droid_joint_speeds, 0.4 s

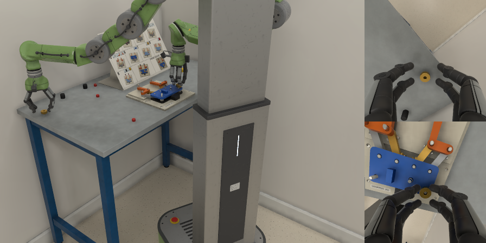R joints -37 -39 72 66 138 122 -138, 338 1 71, 0 0 -100, 68 -73 0, 17, tips 19 -16 147, 18 16 146, -18 16 146, -18 -16 147. L joints 52 37 4 51 144 111 -15, 414 628 41, 0 0 -100, 29 96 0, 47, tips 18 32 146, 18 -31 147, -18 -31 146, -18 31 146. Torso joints 828. Base. Camera -1185 742 776, 79 -39 -48, -45 -89 -1

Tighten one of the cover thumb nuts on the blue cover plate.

[0.00, 0.01, -0.01, -0.01, 0.01, -0.01, 0.01, 0.89, 0.000, 0.005, -0.001, 0.000, -0.008, 0.000, 0.000, -0.005, 0.000, 0.000, 0.007, 0.000, 0.00, 0.01, -0.01, -0.01, 0.00, 0.00, 0.03, 0.63, 0.000, 0.000, 0.000, 0.000, 0.000, 0.000, 0.000, 0.000, 0.000, 0.000, 0.000, 0.000, 0.000, 0.000, 0.000, 0.000]
